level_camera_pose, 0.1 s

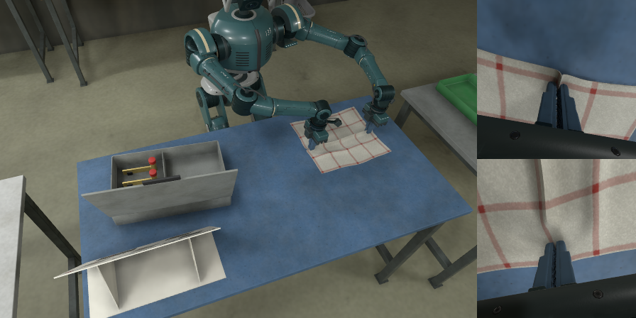R 332 1062 943, 0 100 0, 37 0 -93, 2. L 602 1062 1046, 0 100 -1, 36 -1 -93, 3. Base. Camera 1075, 1 77 63, 100 -2 0
R583765486500600500537500407002 L651765512500600499536499407003 B500500500

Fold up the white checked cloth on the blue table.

R583763486499600500537500407002 L651763512500600499536499407006
